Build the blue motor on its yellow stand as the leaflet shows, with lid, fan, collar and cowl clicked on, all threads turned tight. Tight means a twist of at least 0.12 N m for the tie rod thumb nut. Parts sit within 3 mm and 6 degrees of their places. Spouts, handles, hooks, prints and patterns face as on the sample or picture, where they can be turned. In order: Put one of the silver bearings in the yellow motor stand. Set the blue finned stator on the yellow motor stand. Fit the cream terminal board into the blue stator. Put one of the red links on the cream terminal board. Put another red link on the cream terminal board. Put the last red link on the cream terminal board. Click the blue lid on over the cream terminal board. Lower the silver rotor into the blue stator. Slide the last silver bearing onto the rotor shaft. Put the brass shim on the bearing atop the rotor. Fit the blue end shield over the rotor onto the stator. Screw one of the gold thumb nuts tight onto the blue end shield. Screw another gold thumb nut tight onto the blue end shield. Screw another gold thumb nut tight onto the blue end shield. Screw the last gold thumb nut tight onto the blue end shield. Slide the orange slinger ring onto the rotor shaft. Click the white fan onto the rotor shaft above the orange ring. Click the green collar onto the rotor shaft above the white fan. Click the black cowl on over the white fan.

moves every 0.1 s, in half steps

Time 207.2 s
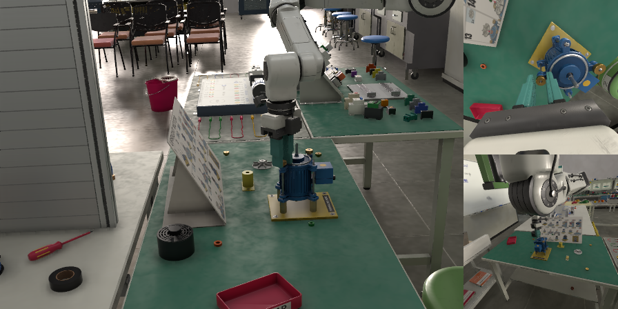C521 R522625554501600500573499569025e534528630

R500500500501382502500
R500498500501382502500
R502500499500384500500e499480490
R500498500500384500500
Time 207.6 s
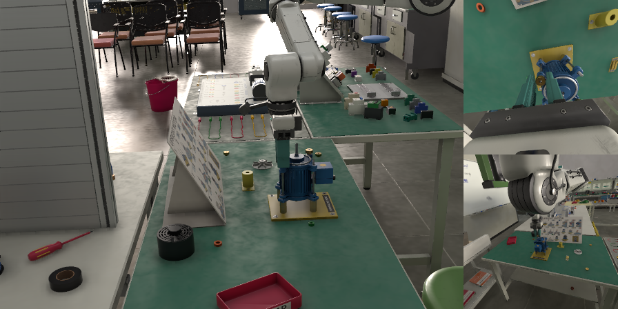C521 R522625554500600500487500599025e533524628

R500498500500382500500e499480490
R500498500500382500500
R500500500500384500500e499480488
R500500500500384500500
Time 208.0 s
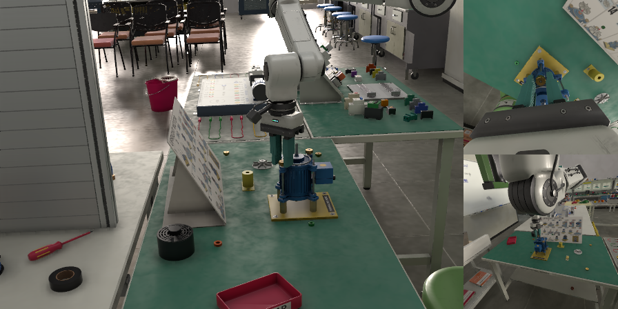C521 R522625554500600500424500565025e533520625

R500498500500408500500
R502500499500452500500e500490494
hold
hold
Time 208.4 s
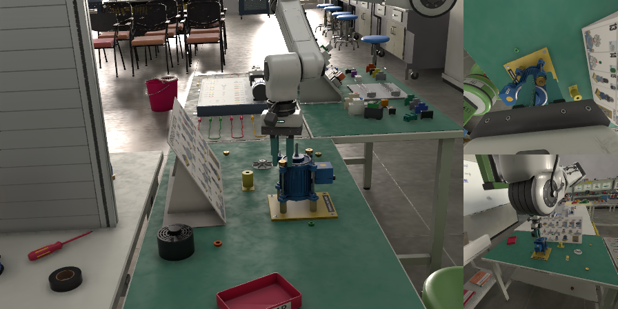C521 R522626554500600501402500518025e533518624

R500498500500500500487
hold
hold
hold
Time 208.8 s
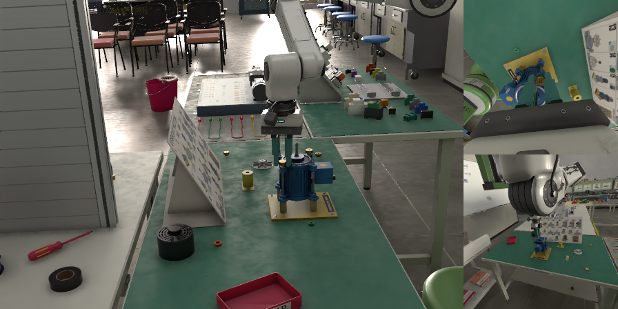C521 R522625554500600501402500518019e533518624

hold
hold
R500500500500526500500
R500500500499570498500
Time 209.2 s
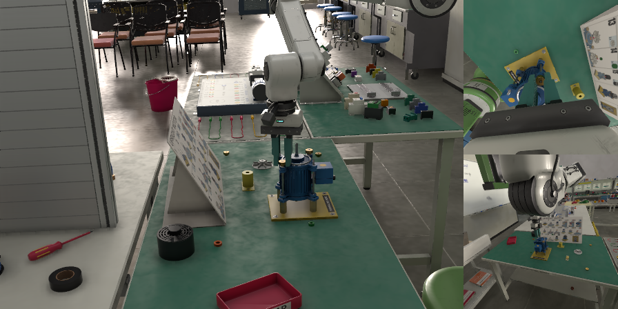C521 R522625554500600501405500531018e533518624

R500500500500604500500e501514510
R500500500500614500500
R500500500500616500500
R500500500500618500500e501518510
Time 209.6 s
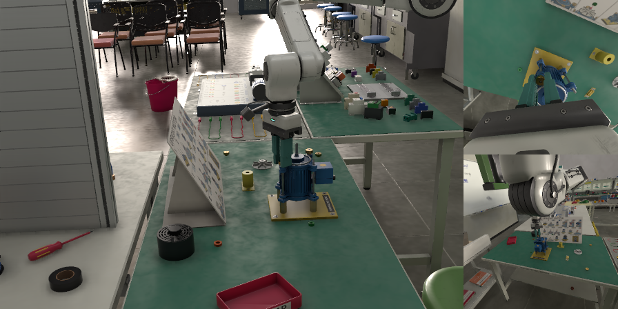C521 R522625554501600500457500590018e533522627

R500500500500618500500
R500500500500616500500
R500500500500616500500e501522512
R500500500500618500500
